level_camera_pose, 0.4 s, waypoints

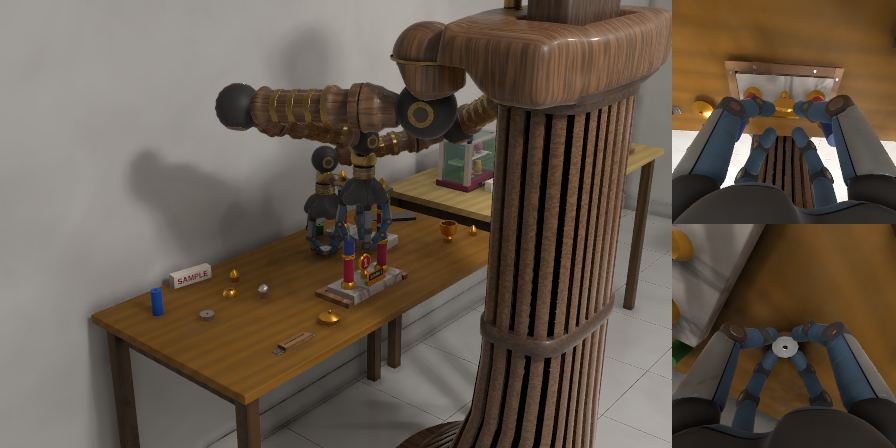R -38 967 2330, 0 100 0, -66 0 -75, 35, tips 0 -26 179, 28 0 179, 0 28 179, -26 0 179. L 71 844 2092, 0 100 -1, -13 1 99, 42, tips 0 31 179, 30 0 179, 0 -30 178, -31 0 179. Base. Camera 1713, 0 36 93, 100 1 0
R490742832500600500434500425035t500500500i500500500m500500500r500500500 L518711773500600499487501599042t500500500i500500500m500500500r500500500 B500500500

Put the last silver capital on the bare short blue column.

R495727829500600500434500425020t500502499i497500499m500495499r505500498 L506693773500600498466502594050t500504500i505500500m500496500r495500500
